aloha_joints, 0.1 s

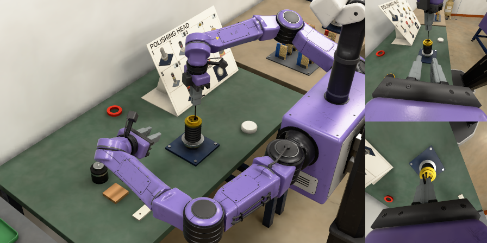R joints 109 6 83 76 74 110 150, 488 59 207, 1 0 -100, -90 44 -1, 3. L joints 95 87 84 99 132 86 -118, 470 303 229, 11 -92 -38, -99 -6 -16, 25. Torso joints 717. Base. Camera -302 1155 1215, 47 -61 -63, -79 -62 1
[1.663, 1.524, 1.466, 1.733, 2.304, 1.496, -2.063, 0.27, 1.910, 0.097, 1.452, 1.335, 1.295, 1.913, 2.623, 0.03, 0.717, 0.000, 0.000, 0.000]

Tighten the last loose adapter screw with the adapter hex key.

[1.664, 1.523, 1.466, 1.731, 2.304, 1.497, -2.062, 0.27, 1.905, 0.098, 1.463, 1.329, 1.290, 1.923, 2.881, 0.00, 0.716, 0.000, 0.000, 0.000]
